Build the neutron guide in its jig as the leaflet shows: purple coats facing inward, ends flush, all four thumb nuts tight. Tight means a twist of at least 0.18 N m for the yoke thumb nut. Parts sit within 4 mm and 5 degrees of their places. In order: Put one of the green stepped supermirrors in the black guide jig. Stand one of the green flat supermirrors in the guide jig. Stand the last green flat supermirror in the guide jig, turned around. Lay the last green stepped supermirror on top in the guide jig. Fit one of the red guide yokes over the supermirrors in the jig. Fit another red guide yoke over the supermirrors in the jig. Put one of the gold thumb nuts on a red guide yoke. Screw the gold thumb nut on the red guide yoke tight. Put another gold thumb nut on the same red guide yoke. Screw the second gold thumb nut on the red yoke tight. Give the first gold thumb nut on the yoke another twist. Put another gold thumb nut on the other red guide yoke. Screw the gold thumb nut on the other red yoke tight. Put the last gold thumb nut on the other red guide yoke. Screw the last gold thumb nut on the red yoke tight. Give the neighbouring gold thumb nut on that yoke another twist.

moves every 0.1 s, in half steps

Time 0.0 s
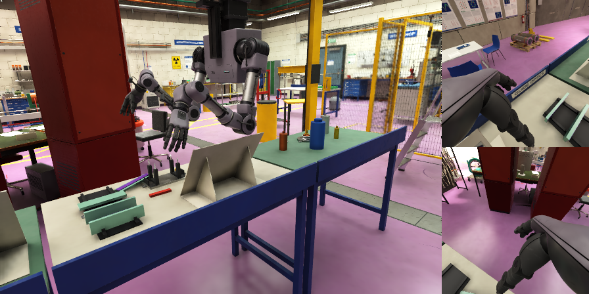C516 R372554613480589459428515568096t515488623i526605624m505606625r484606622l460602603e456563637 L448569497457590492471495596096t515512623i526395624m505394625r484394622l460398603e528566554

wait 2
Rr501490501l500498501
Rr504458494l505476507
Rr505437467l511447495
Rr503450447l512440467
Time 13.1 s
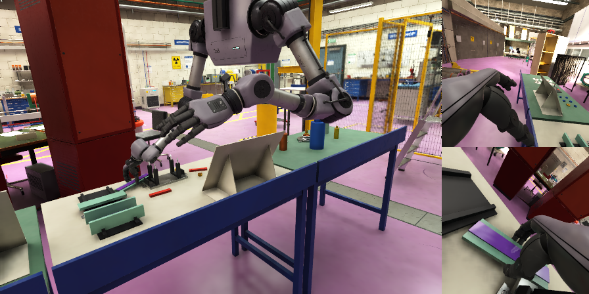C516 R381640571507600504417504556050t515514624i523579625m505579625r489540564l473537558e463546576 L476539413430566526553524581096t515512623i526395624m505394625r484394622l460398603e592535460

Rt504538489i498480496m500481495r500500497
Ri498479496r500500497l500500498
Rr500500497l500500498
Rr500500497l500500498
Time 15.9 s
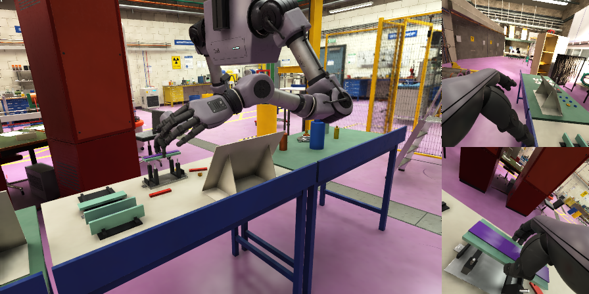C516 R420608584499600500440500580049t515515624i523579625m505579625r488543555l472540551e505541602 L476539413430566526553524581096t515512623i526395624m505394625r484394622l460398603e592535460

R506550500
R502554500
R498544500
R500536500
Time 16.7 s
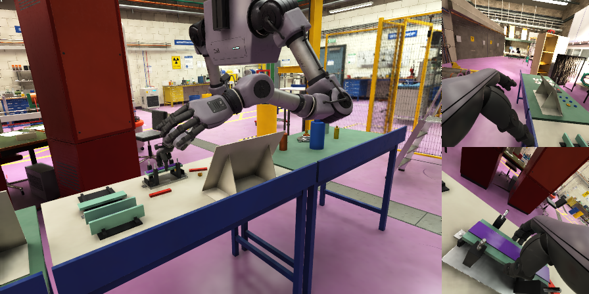C516 R421628584500600500440501580049t515515624i523579625m505579625r488543555l472540551e502544597 L476539413430566526553524581096t515512623i526395624m505394625r484394622l460398603e592535460

R500538498
R502528500
R500522500
R500520500
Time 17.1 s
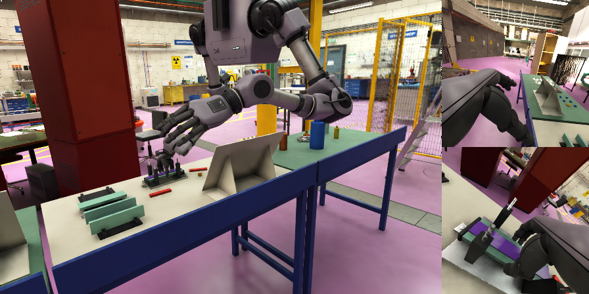C516 R421635584500600499440501580049t515515624i523579625m505579625r488543555l472540551e499545594 L476539413430566526553524581096t515512623i526395624m505394625r484394622l460398603e592535460

hold
hold
R500504498
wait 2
Rt504529493i499485497m500486496
Rt501510499i500495500m500495499
Rt500499500i500501500m500500501
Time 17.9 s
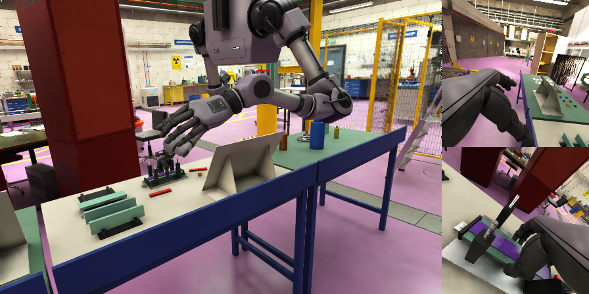C516 R421636584500600499440501580050t515514624i523579625m505579625r488543555l472540551e499545593 L476539413430566526553524581096t515512623i526395624m505394625r484394622l460398603e592535460

R502504498m500501500
Ri500501500
Rt501500500m500500499
R500502500t500497500i500502500m500502500
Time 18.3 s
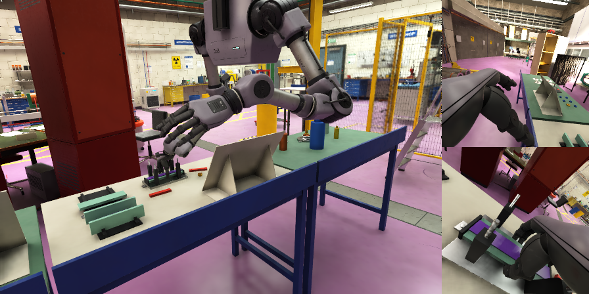C516 R421637584500600500440500580054t515513624i524581626m505581625r488543555l472540551e499545593 L476539413430566526553524581096t515512623i526395624m505394625r484394622l460398603e592535460

Rt500493500i501506500m500506500r500499503l500499502
Ri501508500m500508500r500499505l501498505
Rt500497500i500504500m500504500r500499505l501498506
R500496500i500499500m500499500r500499506l500499505
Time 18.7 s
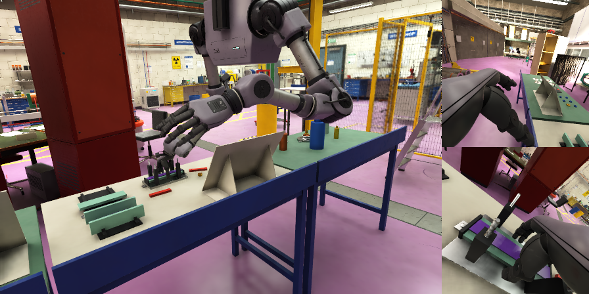C516 R421637584500600499440501580067t515507624i524588626m505588625r488541560l473538555e499545593 L476539413430566526553524581096t515512623i526395624m505394625r484394622l460398603e592535460

R500482500t500501500i500497500r500499505l500500504
R500464500m500498500r500499504
R500440502
R500418500r500500501
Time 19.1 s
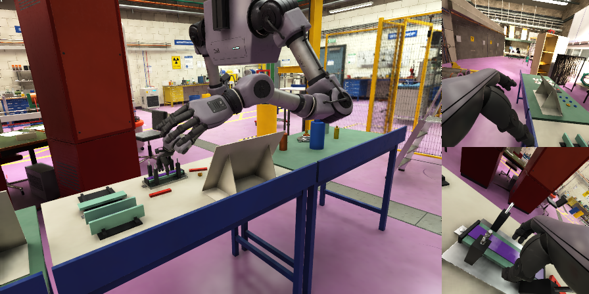C516 R421630584500600499440501580063t515507624i524586626m505586625r489540565l473538559e501544596 L476539413430566526553524581096t515512623i526395624m505394625r484394622l460398603e592535460

R500402500t500501500r500500501
R500398500
R498394500
R498396500
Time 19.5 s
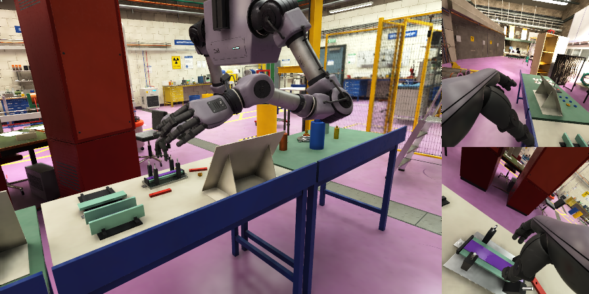C516 R421609584500600499440501580063t515508624i524586626m505586625r489540566l473538559e506541603 L476539413430566526553524581096t515512623i526395624m505394625r484394622l460398603e592535460

R498396500
R500394500t500501500i500499500m500498500
R500398500502500506500t500505500i500495500m500495500
R502404500504500514500t500508500i499492500m500492500
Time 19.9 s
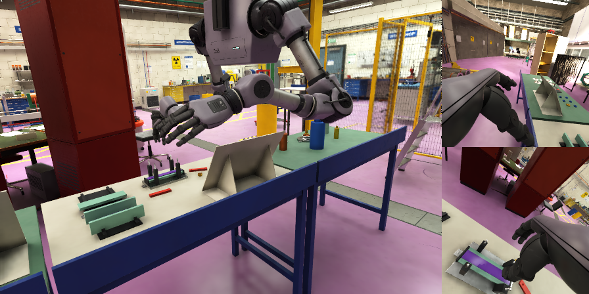C516 R421587584498600499440499580059t515510624i524584626m505584625r489540566l473538559e506538607 L476539413430566526553524581096t515512623i526395624m505394625r484394622l460398603e592535460

R506432500505500528500t500510500i499490500m500490500
R506456500509500544500t500511500i499490500m500489500
R510472500510502556500t500510500i499489500m500489500
R510472498510500562500t500508500i499494500m500495500
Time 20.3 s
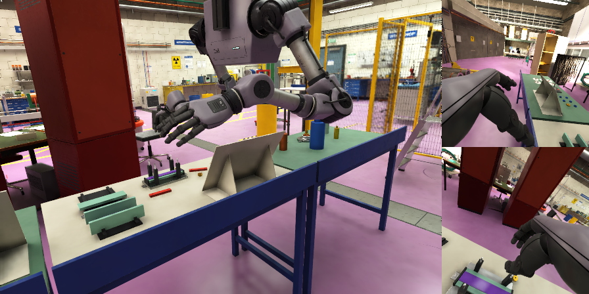C516 R421576584471596505443479580034t515522625i523571626m505570625r489540566l473538559e519535604 L476539413430566526553524581096t515512623i526395624m505394625r484394622l460398603e592535460

R508474496510498560500t500503500i500496500m500496500
R508478496508498556500t501502499i500497499
R506484496506498548500t501510497i499493498m500493498r500500498l500500499
R504488498505498538500t500501500i500499500m500499500r500500499l500500501
